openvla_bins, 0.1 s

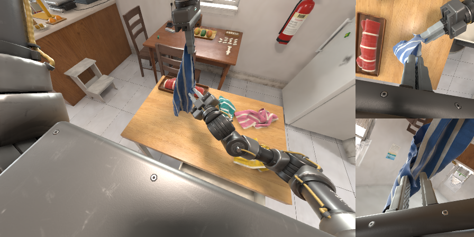R 72 -117 545, -39 -71 58, -61 67 41, 19. L 48 -250 428, 19 59 78, -37 78 -50, 2. Base. Camera 1520, 0 -54 -84

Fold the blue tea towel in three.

128 128 128 128 128 128 29 128 128 128 128 128 128 4 128 128 128
